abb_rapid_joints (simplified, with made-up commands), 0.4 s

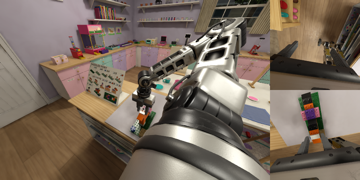R joints 24 114 -52 136 -93 57 120, 234 -394 159, 0 0 -100, -100 -2 0, 39. L joints -5 115 19 106 117 -95 23, 351 395 377, 0 0 -100, 0 -100 0, 110. Torso joints 431. Base. Head -58 36. Camera 86 -74 559, 43 -69 -59, -85 -53 0
T_ROB_R: MoveAbsJ [24.1,113.8,-51.9,135.8,-92.7,56.9,120.4], v10, fine, tool0;
T_ROB_R: g_MoveTo 38.9;
T_ROB_L: MoveAbsJ [-5.1,114.8,19.0,106.4,117.5,-94.7,22.9], v10, fine, tool0;
T_ROB_L: g_MoveTo 110.0;
Set_torso [430.6];
Set_base [0.0,0.0,0.0];
Set_head [-58.1,35.9];

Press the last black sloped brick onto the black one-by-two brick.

T_ROB_R: MoveAbsJ [27.8,116.1,-53.1,129.3,-85.2,58.3,103.1], v150, fine, tool0;
T_ROB_R: g_MoveTo 40.3;
T_ROB_L: MoveAbsJ [-5.2,114.9,19.0,106.4,117.5,-94.7,22.9], v10, fine, tool0;
Set_base [0.2,0.0,0.0];
Set_head [-58.0,35.9];
